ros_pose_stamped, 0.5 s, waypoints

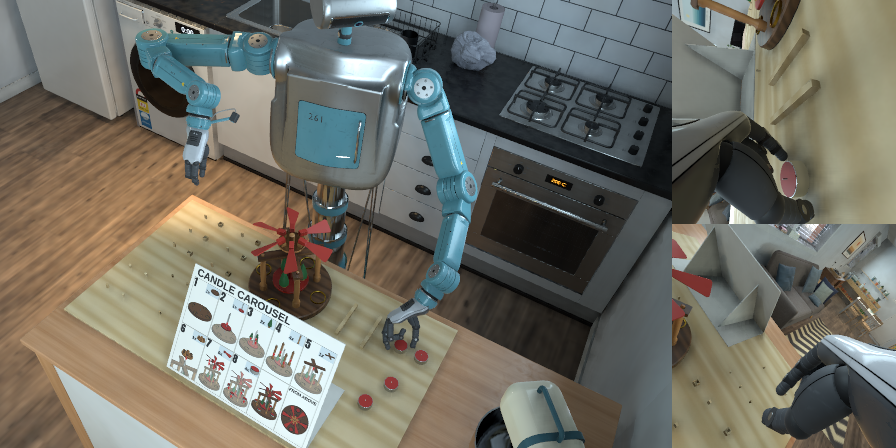R 368 -300 1202, -1 -1 -100, 100 0 -1, 10, tips 15 29 125, 15 65 125, 7 44 74. L 545 333 925, 46 18 -87, -36 93 0, 35, tips 15 -12 124, 15 -81 125, 6 -44 74. Base. Camera 1481 278 2264, -70 -12 -70, -24 97 8
right_pose: {position: {x: 0.3675, y: -0.3000, z: 1.2020}, orientation: {x: 0.707, y: 0.707, z: -0.004, w: 0.000}}
right_gripper: {position: 0.0100}
right_thumb: {thumb_x: 0.0152, thumb_y: 0.0293, thumb_z: 0.1246}
right_index: {index_x: 0.0150, index_y: 0.0648, index_z: 0.1253}
right_middle: {middle_x: 0.0066, middle_y: 0.0438, middle_z: 0.0741}
left_pose: {position: {x: 0.5448, y: 0.3334, z: 0.9246}, orientation: {x: -0.176, y: 0.950, z: 0.048, w: 0.252}}
left_gripper: {position: 0.0351}
left_thumb: {thumb_x: 0.0151, thumb_y: -0.0124, thumb_z: 0.1243}
left_index: {index_x: 0.0154, index_y: -0.0814, index_z: 0.1255}
left_middle: {middle_x: 0.0064, middle_y: -0.0437, middle_z: 0.0744}
base: {forward: 0.0000, left: 0.0000, turn_left: 0.000}

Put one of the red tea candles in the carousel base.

right_pose: {position: {x: 0.3674, y: -0.2999, z: 1.2020}, orientation: {x: 0.707, y: 0.708, z: -0.004, w: 0.000}}
right_thumb: {thumb_x: 0.0153, thumb_y: 0.0294, thumb_z: 0.1246}
right_index: {index_x: 0.0149, index_y: 0.0646, index_z: 0.1252}
right_middle: {middle_x: 0.0066, middle_y: 0.0439, middle_z: 0.0743}
left_pose: {position: {x: 0.5449, y: 0.3337, z: 0.9248}, orientation: {x: -0.177, y: 0.950, z: 0.048, w: 0.253}}
left_gripper: {position: 0.0268}
left_thumb: {thumb_x: 0.0151, thumb_y: -0.0184, thumb_z: 0.1244}
left_index: {index_x: 0.0154, index_y: -0.0743, index_z: 0.1255}
left_middle: {middle_x: 0.0067, middle_y: -0.0437, middle_z: 0.0741}
base: {forward: -0.0001, left: 0.0000, turn_left: 0.000}
